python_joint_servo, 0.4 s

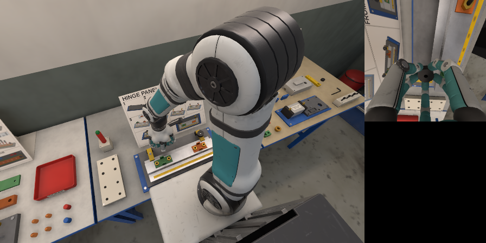R joints -19 6 142 -1 33 -112, 367 103 126, 0 -1 -100, -65 76 0, 30, tips 0 -21 146, 22 -7 146, 14 20 146, -13 19 146, -20 -7 146. Torso joints 733. Base. Head -23 55. Camera 7 159 818, 52 -23 -82, -40 -92 0
arm.servo_j([-0.327, 0.100, 2.473, -0.014, 0.575, -1.946])
arm.gripper.move(0.030)
arm.move_thumb(0.000, -0.021, 0.146)
arm.move_index(0.022, -0.007, 0.146)
arm.move_middle(0.014, 0.020, 0.146)
arm.move_ring(-0.013, 0.019, 0.146)
arm.move_little(-0.020, -0.007, 0.146)
torso.move(0.733)
base.move(0.000, 0.000, 0.000)
head.move(-0.409, 0.968)

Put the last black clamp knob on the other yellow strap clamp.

arm.servo_j([-0.479, 0.130, 2.437, -0.003, 0.575, -2.325])
arm.gripper.move(0.015)
arm.move_thumb(0.000, -0.006, 0.137)
arm.move_index(0.001, 0.000, 0.134)
arm.move_middle(0.001, 0.002, 0.134)
arm.move_ring(0.000, 0.000, 0.133)
arm.move_little(0.000, -0.001, 0.133)
